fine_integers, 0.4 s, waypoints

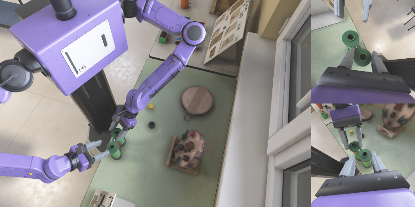R 316 -200 171, 10 81 -57, 99 -13 -1, 48. L 290 -108 130, -11 -65 -75, -99 17 0, 51. Base. Camera 681 -236 1041, -35 34 -87, 73 68 -2
31557,-20050,17096,-17688,-15436,-9146,4811,28962,-10803,12954,16256,-19320,6113,5088,0,0,0

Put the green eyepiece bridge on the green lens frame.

31563,-20064,17083,-17688,-15431,-9142,4811,28985,-10827,12488,16257,-19326,6096,4295,23,0,-4
